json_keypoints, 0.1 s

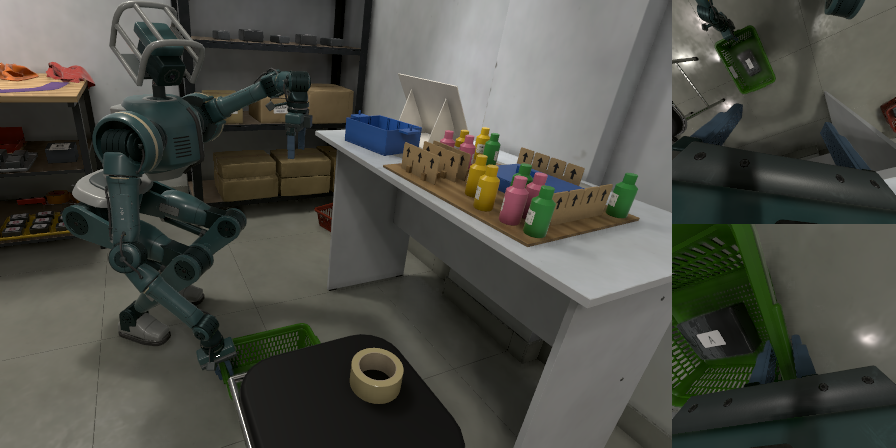R 353 -313 94, 18 14 -97, -80 -55 -23, 23. L 481 15 764, 0 0 -100, 0 100 0, 110. Base. Camera 816 -1224 1119, -14 89 -43, 98 18 7
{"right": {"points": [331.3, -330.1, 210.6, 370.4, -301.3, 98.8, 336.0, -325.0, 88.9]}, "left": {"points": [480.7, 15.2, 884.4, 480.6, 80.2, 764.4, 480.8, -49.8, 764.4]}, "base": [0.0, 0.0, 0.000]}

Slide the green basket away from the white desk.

{"right": {"points": [296.2, -355.6, 210.6, 326.3, -333.3, 96.2, 310.2, -344.4, 91.5]}, "left": {"points": [480.5, 15.3, 884.5, 480.4, 80.2, 764.4, 480.7, -49.8, 764.5]}, "base": [0.0, 0.1, 0.000]}
